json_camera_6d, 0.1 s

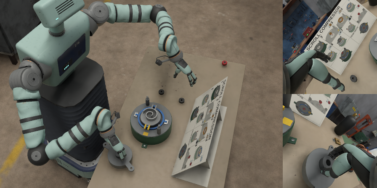R -95 257 1453, 3 61 79, 57 64 -51, 32, tips 13 17 104, 18 62 105, 3 61 105. L 194 -64 1546, 4 60 80, -84 -42 35, 78, tips 13 6 105, 18 -85 105, 4 -84 105. Base. Camera 1367, -4 -61 -79
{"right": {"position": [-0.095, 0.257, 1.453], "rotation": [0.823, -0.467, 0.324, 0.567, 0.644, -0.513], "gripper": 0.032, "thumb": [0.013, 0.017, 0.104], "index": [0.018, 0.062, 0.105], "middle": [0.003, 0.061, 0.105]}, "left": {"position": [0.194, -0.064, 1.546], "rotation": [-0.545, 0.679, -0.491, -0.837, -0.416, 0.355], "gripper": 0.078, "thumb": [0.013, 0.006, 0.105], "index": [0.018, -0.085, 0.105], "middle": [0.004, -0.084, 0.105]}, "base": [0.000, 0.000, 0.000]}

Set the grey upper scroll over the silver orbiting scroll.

{"right": {"position": [-0.096, 0.245, 1.439], "rotation": [0.759, -0.532, 0.376, 0.651, 0.592, -0.476], "gripper": 0.017, "thumb": [0.015, 0.046, 0.094], "index": [0.017, 0.042, 0.099], "middle": [0.004, 0.051, 0.102]}, "left": {"position": [0.194, -0.065, 1.546], "rotation": [-0.545, 0.679, -0.492, -0.837, -0.415, 0.355], "gripper": 0.078, "thumb": [0.013, 0.006, 0.105], "index": [0.018, -0.085, 0.106], "middle": [0.004, -0.084, 0.105]}, "base": [0.000, 0.000, 0.000]}
